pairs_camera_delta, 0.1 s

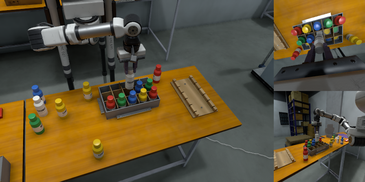R -30 -93 911, -6 67 74, -94 21 -27, 27. Base. Camera 824, 6 -68 -73

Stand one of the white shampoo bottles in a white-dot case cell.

position x=-2 y=+14 z=+15 rotation rx=-0.1 ry=-0.3 rz=-0.4 grip=-6 | base forward=+0 left=+0 turn_left=+0.0
